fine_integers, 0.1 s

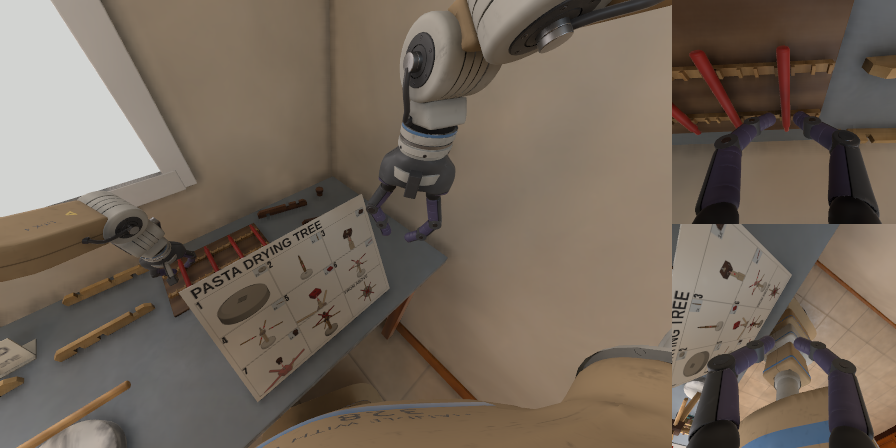R 308 -197 336, 0 0 -100, -61 -79 0, 22, tips 0 -19 146, 0 19 146. L 579 301 58, 35 14 -93, -37 93 0, 20, tips 0 19 146, 0 -17 147. Base. Camera 98 -24 612, 67 -21 -72, -29 -96 0
30839,-19740,33580,29673,-10202,42,2173,0,-1908,14568,0,1925,14613,57918,30149,5827,-5220,27118,1076,1976,0,1889,14607,0,-1747,14668,0,0,0

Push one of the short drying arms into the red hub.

30845,-19728,33580,29672,-10201,60,2239,0,-1908,14573,0,1933,14609,57893,30205,5559,-5215,27119,1071,2023,0,1905,14610,0,-1802,14694,-2,2,0
